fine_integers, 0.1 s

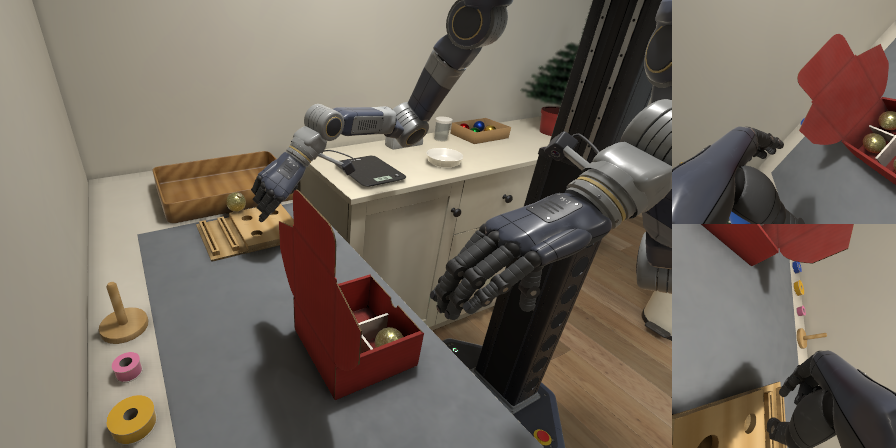R 552 -275 91, 33 -38 -86, 74 68 -2, 17, tips 15 24 124, 15 68 126, 7 43 72, -10 40 65, -21 39 58. L 489 278 245, 25 0 -97, -93 26 -25, 96, tips 15 12 123, 21 -106 124, 4 -106 125, -13 -107 122, -28 -104 102. Base. Camera 812 503 545, -42 -75 -51, -88 48 3
55154,-27507,9104,10609,24244,-3073,1678,1483,2360,12438,1475,6754,12585,661,4324,7240,-982,3990,6488,-2132,3878,5835,48912,27828,24496,-17856,23237,-2359,9600,1504,1196,12309,2111,-10566,12424,400,-10620,12530,-1255,-10689,12154,-2815,-10437,10222,0,0,0

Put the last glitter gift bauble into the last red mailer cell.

55177,-27508,9137,10606,24265,-3064,975,1483,2860,12438,1575,6054,12585,652,4367,7409,-991,4025,6638,-2110,3863,5957,48897,27801,24510,-17853,23236,-2361,9600,1501,1195,12310,2112,-10562,12425,400,-10616,12531,-1257,-10691,12154,-2816,-10435,10223,7,-13,-3
